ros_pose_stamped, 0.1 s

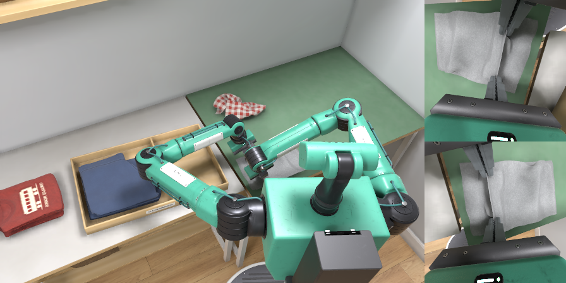R 437 90 826, 30 -23 -92, 39 -86 34, 2. L 538 133 825, -2 -38 -92, -38 86 -35, 2. Base. Camera -506 367 2166, 64 -4 -76, -4 -100 3
right_pose: {position: {x: 0.4369, y: 0.0900, z: 0.8258}, orientation: {x: 0.955, y: 0.223, z: 0.124, w: 0.151}}
right_gripper: {position: 0.0024}
left_pose: {position: {x: 0.5382, y: 0.1328, z: 0.8245}, orientation: {x: 0.189, y: -0.962, z: 0.190, w: 0.049}}
left_gripper: {position: 0.0017}
base: {forward: 0.0000, left: 0.0000, turn_left: 0.000}

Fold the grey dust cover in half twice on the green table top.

right_pose: {position: {x: 0.4280, y: 0.1075, z: 0.8122}, orientation: {x: 0.952, y: 0.223, z: 0.127, w: 0.167}}
right_gripper: {position: 0.0018}
left_pose: {position: {x: 0.5302, y: 0.1497, z: 0.8110}, orientation: {x: 0.186, y: -0.959, z: 0.209, w: 0.045}}
left_gripper: {position: 0.0021}
